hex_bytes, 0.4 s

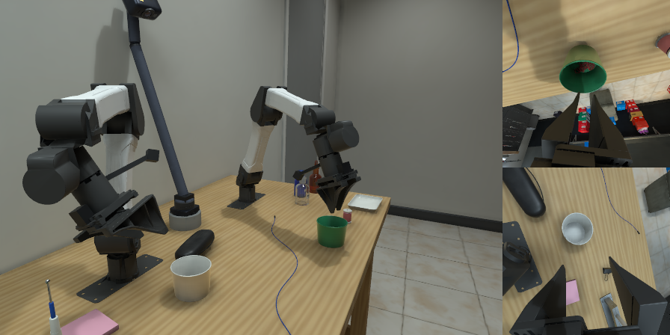R -190 262 578, 47 88 8, 77 -36 -52, 75. L 230 324 862, 31 91 -27, 83 -12 55, 22. Camera 427, 0 24 97, 100 0 0

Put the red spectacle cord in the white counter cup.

8008008008008008000009417C0A098338537F0B43
